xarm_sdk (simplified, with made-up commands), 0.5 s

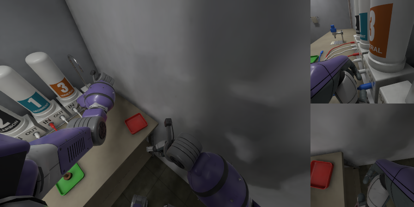R 278 65 87, -9 77 -64, 45 -54 -71, 15, tips 17 26 106, 17 68 107, 7 43 74, -10 40 66. L 440 514 46, 14 50 -86, 92 -38 -7, 15, tips 17 -26 106, 17 -68 108, 6 -44 75, -10 -40 66. Base. Head 14 52. Camera 131 18 589, 60 15 -79, 24 -97 0
right.set_servo_cartesian([277.8, 65.1, 87.1, -131.9, -17.3, 21.6])
right.set_gripper_position(131)
right.move_thumb(16.8, 25.6, 106.1)
right.move_index(17.2, 67.8, 107.4)
right.move_middle(6.6, 43.1, 73.7)
right.move_ring(-9.7, 40.3, 66.1)
left.set_servo_cartesian([440.0, 513.7, 46.2, -175.4, -30.8, 65.2])
left.set_gripper_position(134)
left.move_thumb(16.9, -25.9, 106.3)
left.move_index(17.2, -68.2, 107.9)
left.move_middle(5.7, -43.7, 74.7)
left.move_ring(-10.0, -40.0, 65.8)
base.move(0.0, 0.0, 0.0)
head.move(13.9, 52.1)

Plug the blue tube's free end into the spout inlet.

right.set_servo_cartesian([277.8, 65.3, 87.2, -131.9, -17.3, 21.6])
right.set_gripper_position(132)
right.move_thumb(16.6, 26.3, 106.0)
right.move_index(17.1, 67.8, 107.3)
right.move_middle(6.6, 43.2, 73.2)
right.move_ring(-9.7, 40.3, 66.2)
left.set_servo_cartesian([428.9, 488.0, 48.1, -176.5, -28.7, 46.6])
left.move_thumb(16.7, -25.7, 106.3)
left.move_index(17.2, -68.3, 107.9)
left.move_middle(5.6, -43.8, 74.9)
left.move_ring(-10.0, -40.0, 65.9)
head.move(13.8, 51.9)
